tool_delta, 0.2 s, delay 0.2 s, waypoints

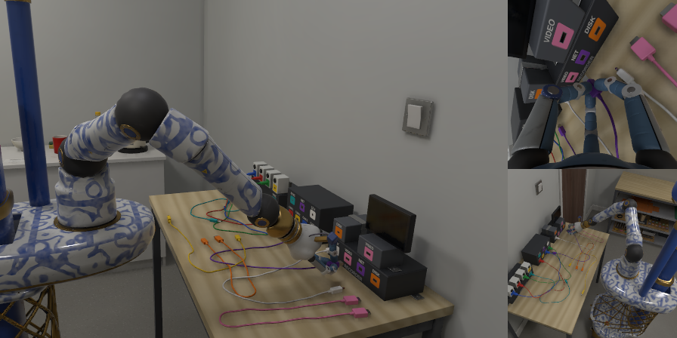R 210 487 903, 71 64 30, -58 77 -26, 9, tips 0 -9 143, 13 5 144, -13 4 144. Base. Camera 547, 1 27 96, 100 -4 0

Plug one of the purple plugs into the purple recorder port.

R511497535501501501491t500503499i479496488m521497489 B500500500
